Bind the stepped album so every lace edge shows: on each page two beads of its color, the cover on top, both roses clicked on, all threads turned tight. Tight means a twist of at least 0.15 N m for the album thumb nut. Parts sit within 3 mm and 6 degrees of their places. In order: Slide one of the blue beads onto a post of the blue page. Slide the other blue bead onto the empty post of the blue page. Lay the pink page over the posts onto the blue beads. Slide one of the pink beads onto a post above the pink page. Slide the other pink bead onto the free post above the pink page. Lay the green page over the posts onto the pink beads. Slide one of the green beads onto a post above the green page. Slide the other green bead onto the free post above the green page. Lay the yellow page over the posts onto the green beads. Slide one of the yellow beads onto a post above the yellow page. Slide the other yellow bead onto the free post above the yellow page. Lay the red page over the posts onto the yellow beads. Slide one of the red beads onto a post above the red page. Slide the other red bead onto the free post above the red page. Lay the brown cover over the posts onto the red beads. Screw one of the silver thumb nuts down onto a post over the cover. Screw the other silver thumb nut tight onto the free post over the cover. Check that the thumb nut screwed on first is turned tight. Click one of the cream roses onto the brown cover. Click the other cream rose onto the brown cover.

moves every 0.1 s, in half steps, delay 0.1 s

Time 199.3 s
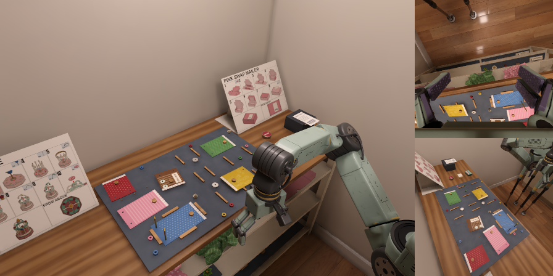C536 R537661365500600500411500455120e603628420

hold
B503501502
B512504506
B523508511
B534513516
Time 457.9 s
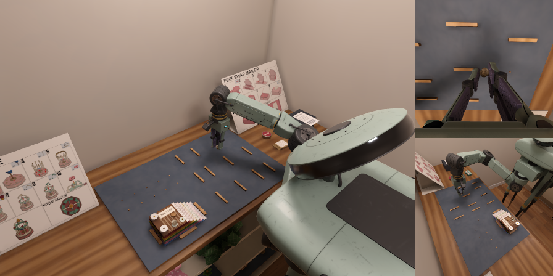C536 R512692493500600501440499580017e592655459

R465486398497526500500
R465486395499528501500
R465486395499528501500
R467488397497528500500e483490501
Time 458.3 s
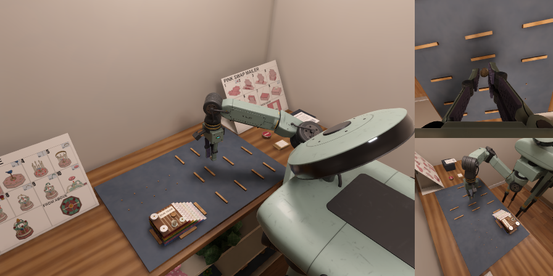C536 R505689471500600501457499590017e591649455

R465488395497526500500e478492504
R465492398499526501500e471492506
R465494395499526501500e462498512
R464496394499526501500e450506519
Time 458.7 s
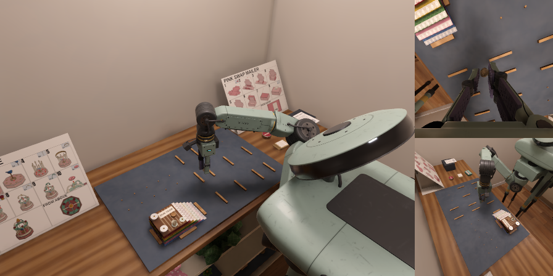C536 R499687451500600501473499596017e587647456

R465498395497524500500e445496512
R465500395497524500500e437496513
R465500398499524501500e428500513
R465500398499522501500e421498509
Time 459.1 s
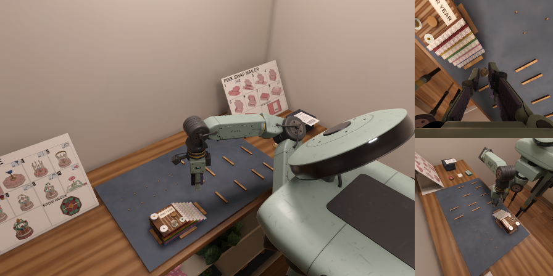C536 R491686426500600501494499600017e571646460

R468500398499520501500e411504508
R469500404499520501500e404512507
R472500421497516500500e422502497
R479500437497512500500e437498492
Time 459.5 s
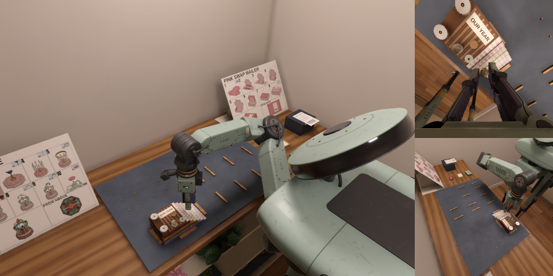C536 R484686405500600500508500600017e552647460

R490500466e466502496
Re489504501
R500500500500500500500
hold
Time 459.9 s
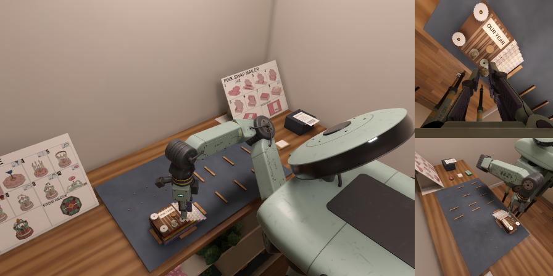C536 R483686401500600500510500599017e548647460

R499502501
R492514503
R486524503
R487522502
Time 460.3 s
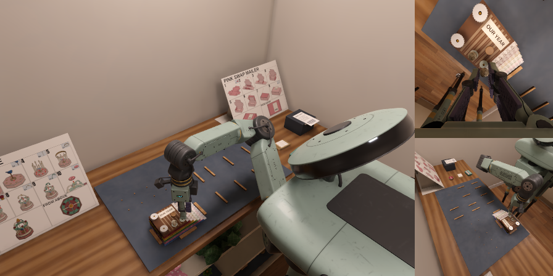C536 R482688401500600500510500599017e547647460

R494516500
R500512500
R501510501
R500508500
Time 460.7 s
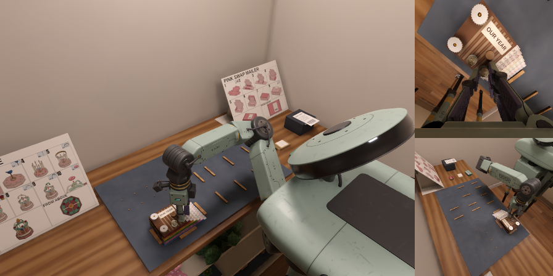C536 R480692401500600500510500599017e546648460

R500508500
R500510500
R500512500
hold
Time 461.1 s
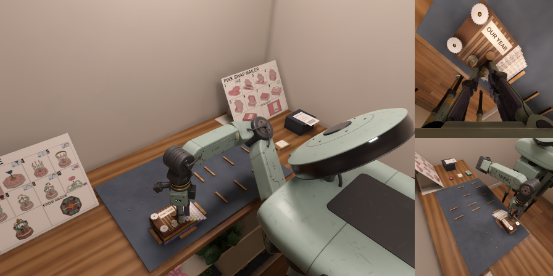C536 R480693401500600500510500599017e546649460

hold
R499506501
R500502500500500500510
R500500500500500500507
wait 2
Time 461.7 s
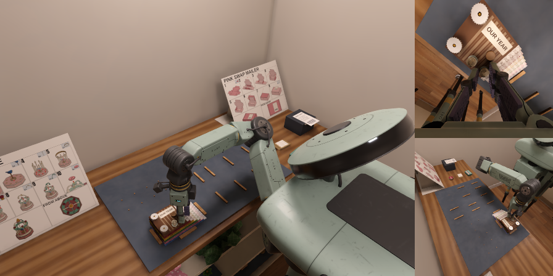C536 R480693401500600500510500599024e546649460

R500500500
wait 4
R501500501
hold
hold
hold
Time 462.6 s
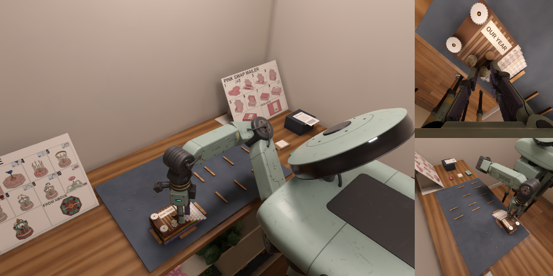C536 R481693401500600500510500599024e547649460

R500490500
R500478500
R500468500
R503458503500500500535
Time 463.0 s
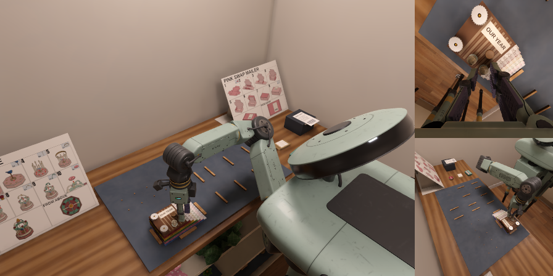C536 R481689401500600500510500599024e547648460

R525450520
R549444539
R565448551
R571456556e569522514
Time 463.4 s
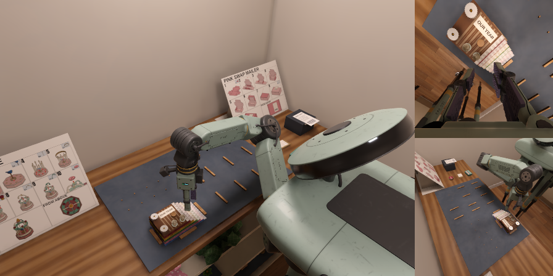C536 R490677409499600500510500599046e557647461

R572468557e566530514
R571478559e580520505
R562488551e587502490
R547496537e574494484
